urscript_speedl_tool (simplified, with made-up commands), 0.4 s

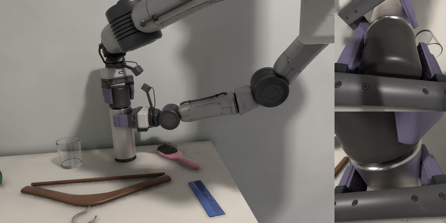R -176 253 965, -99 0 15, 15 0 99, 72. L -174 183 965, 0 100 0, -76 0 -65, 73. Camera 408, -1 24 97, 100 6 0

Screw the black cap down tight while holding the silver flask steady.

right: speedl(in_tool([-0.001, 0.000, -0.001, -0.01, 0.00, 0.00]), a=5)
right: rq_move(90)
left: speedl(in_tool([-0.001, 0.002, 0.000, 0.00, 0.00, 0.04]), a=5)
left: rq_move(93)
